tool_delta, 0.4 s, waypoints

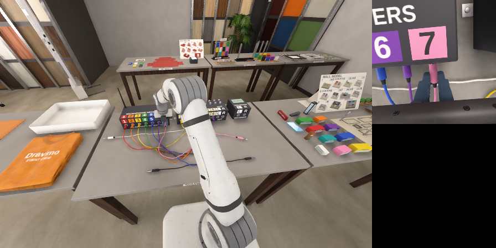R -146 590 640, -1 99 12, 99 0 13, 13. Base. Camera 1491, 0 68 74, 100 0 0

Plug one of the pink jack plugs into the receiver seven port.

R523500503501501500487
